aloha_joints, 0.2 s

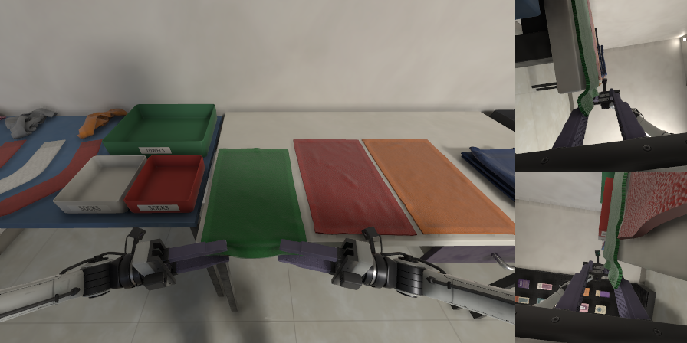R joints 36 60 -83 102 9 40 126, 374 -61 835, 21 98 0, -1 0 -100, 42. L joints 36 62 -84 102 9 43 126, 373 80 835, 21 -98 0, 0 0 100, 42. Torso joints 316. Base. Head 0 43. Camera 153 0 1290, 73 0 -68, 0 -100 0
[0.633, 1.088, -1.458, 1.775, 0.157, 0.751, 2.193, 0.33, 0.630, 1.048, -1.449, 1.789, 0.150, 0.698, 2.199, 0.33, 0.316, 0.000, 0.000, 0.000, 0.001, 0.750]

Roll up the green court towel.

[0.633, 1.088, -1.458, 1.775, 0.157, 0.751, 2.193, 0.22, 0.626, 1.048, -1.448, 1.788, 0.150, 0.698, 2.195, 0.22, 0.316, 0.000, 0.000, 0.000, 0.001, 0.749]
